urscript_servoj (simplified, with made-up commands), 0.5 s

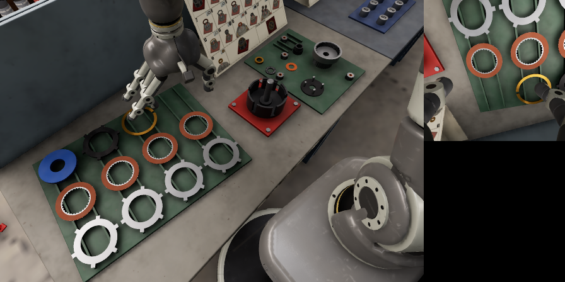R joints 35 26 55 114 -44 63 -58, 520 89 195, -1 -1 -100, 26 97 -1, 118, tips 0 -72 176, 30 125 157, 0 69 178, -30 125 157. Torso joints 813. Base. Camera 137 269 670, 41 -29 -86, -60 -80 -2
servoj([0.6127, 0.4482, 0.9638, 1.9941, -0.7597, 1.1063, -1.0180])
rq_move(58)
set_thumb([0.000, -0.072, 0.176])
set_index([0.030, 0.125, 0.157])
set_middle([0.000, 0.069, 0.178])
set_ring([-0.030, 0.125, 0.157])
set_torso([0.813])
set_base([0.000, 0.000, 0.0000])

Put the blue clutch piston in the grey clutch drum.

servoj([0.2391, 0.6622, 0.8466, 1.7736, -0.9001, 1.1474, -0.7082])
rq_move(57)
set_thumb([0.000, -0.071, 0.175])
set_index([0.030, 0.126, 0.157])
set_ring([-0.030, 0.126, 0.157])
